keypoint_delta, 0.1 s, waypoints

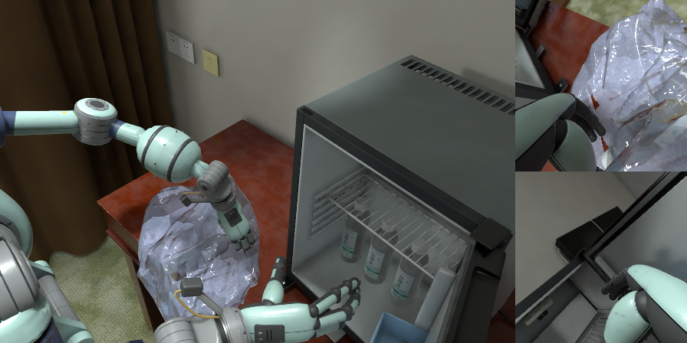R 86 553 395, 49 17 85, 87 -14 -48, 96, tips 15 -12 123, 21 106 124, 4 106 125, -13 107 122. L -69 917 783, -6 88 48, -56 -42 71, 50, tips 15 -14 124, 21 -79 126, 4 -79 125, -12 -80 122. Camera 971, 0 66 75, 100 0 0

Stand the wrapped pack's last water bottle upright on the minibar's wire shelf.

R500500500500500500500500500 L498507505501504495497500502t500500500i500500500m500500500r500500500
